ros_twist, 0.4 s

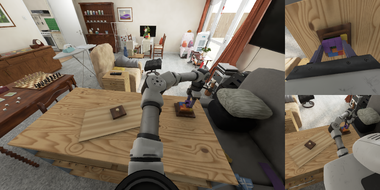R 805 -290 87, -1 1 -100, -100 1 1, 60. Base. Camera 255 9 574, 77 8 -63, 10 -99 0

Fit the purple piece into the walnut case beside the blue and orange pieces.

twist: {linear: {x: 0.000, y: 0.001, z: -0.037}, angular: {x: 0.00, y: 0.00, z: 0.00}}
gripper: {position: 0.054}
cmd_vel: {linear: {x: 0.000, y: 0.000}, angular: {z: 0.000}}
